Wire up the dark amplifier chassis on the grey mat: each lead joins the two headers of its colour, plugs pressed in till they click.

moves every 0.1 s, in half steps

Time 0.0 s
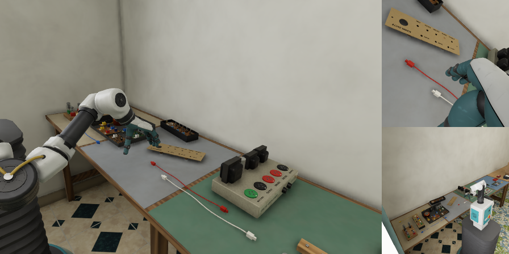C522 R456601428500600500567500574096t515488623i521606624m504606625r487607622l472604602e404586347

R498496501
Rm500498500
Ri498500500m500481499r500489501l500498501
Ri496500500m500456485r500458494l502476507
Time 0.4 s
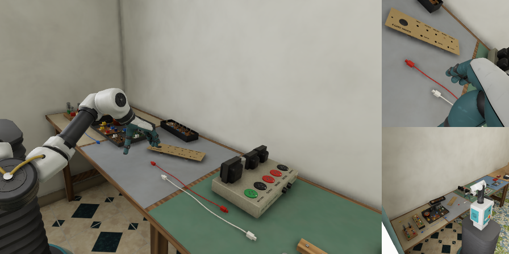C522 R456600428500600500567500574096t515488623i520606624m504594625r487600622l472602603e404585346

Ri495500500m502445462r502437467l506446496
Rm502458456r503449447l507439468
Ri498500500m502482469r502476456l505461455
Rr501496479l501489465
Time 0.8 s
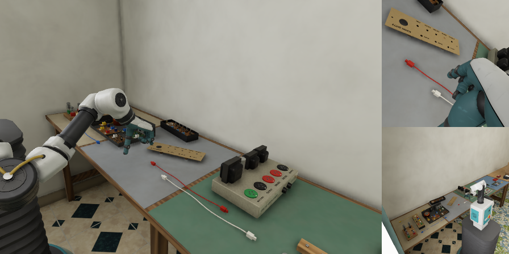C522 R456600428500600500567500574071t515488623i516604624m506544580r490540572l479538570e404585346

Rm500499494l500501483
Rm500500495r500500498
Rr500501496l501500497 B501500503
B502500510
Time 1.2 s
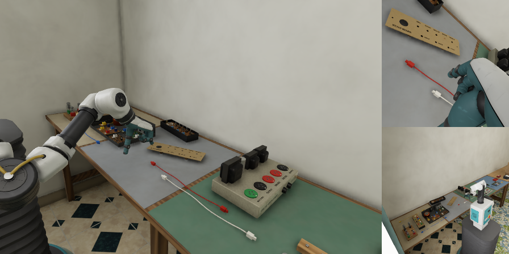C522 R456600429500600500566500575072t515488623i516605624m506544575r490540568l479539560e405585347

Rr500500498 B504501520
Rr500500499 B507501530
B509502539
B511502548
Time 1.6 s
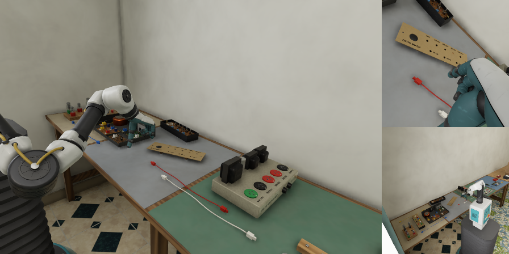C522 R455600445500600500559500581072t515488623i516605624m506544574r490540566l479539560e410585356

B513502557
R497498503 B515502565
B516503570
B517504575
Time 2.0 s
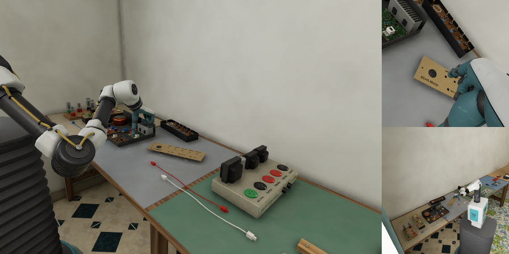C522 R449601473500600500545500589072t515488623i516605624m506544574r490540566l479539560e420586380

B517504580
B518504582
B519504584
B519504583
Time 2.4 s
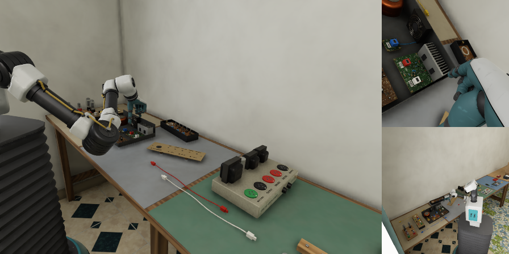C522 R430601515500600500520500598072t515488623i516605624m506544574r490540566l479539560e426586414

B518504582
B518504581
B517503578
B516503572
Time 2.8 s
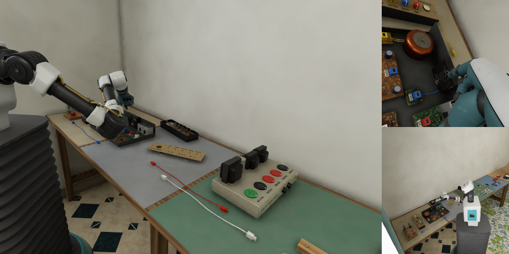C522 R405601546500600500497500600072t515488623i516605624m506544574r490540566l479539560e424586447

B515503566
B513503558
R497496499 B511502550
B509501542
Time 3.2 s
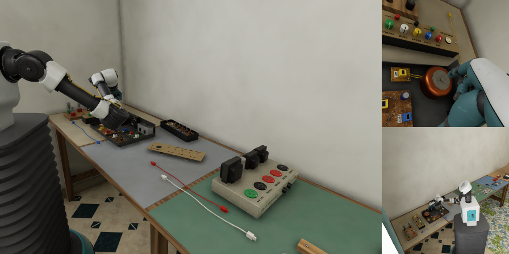C522 R383601564500600500481500598072t515488623i516605624m506544574r490540566l479539560e418586471

B507501532
B505501523
B503501512
hold
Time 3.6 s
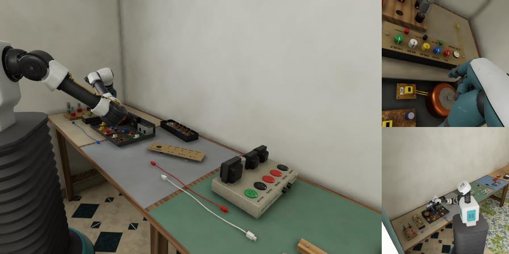C522 R375601569500600500475500597072t515488623i516605624m506544574r490540566l479539560e414586481

hold
hold
hold
hold
